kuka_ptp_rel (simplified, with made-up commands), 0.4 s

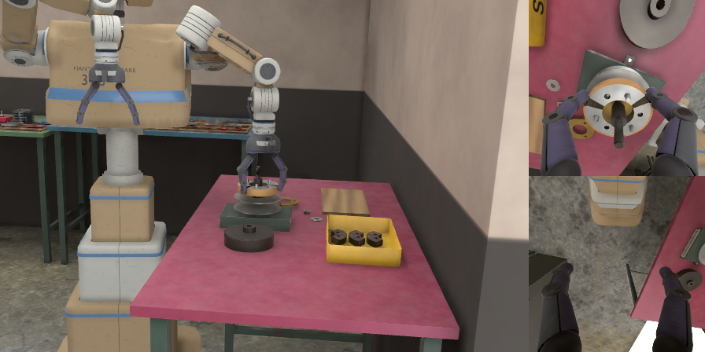R joints 127 -10 -98 98 -70 33 111, 284 7 280, 0 0 -100, 0 100 0, 126, tips 0 -74 146, 0 74 147. L joints 108 -12 122 111 58 5 -83, 339 417 113, 1 0 -100, 23 -97 0, 85, tips 0 52 146, 0 -50 147. Torso joints 540. Base. Camera 1871 270 513, -97 10 -23, 9 100 3

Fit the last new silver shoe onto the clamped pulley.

R: PTP_REL {A1 0.00, A2 -0.03, A3 -0.02, A4 -0.05, A5 0.00, A6 0.02, A7 -0.03}
L: GRIP(94.6)
L: SET_thumb({thumb_x 0.0, thumb_y 4.9, thumb_z 0.0})
L: SET_index({index_x 0.0, index_y -7.0, index_z 0.0})
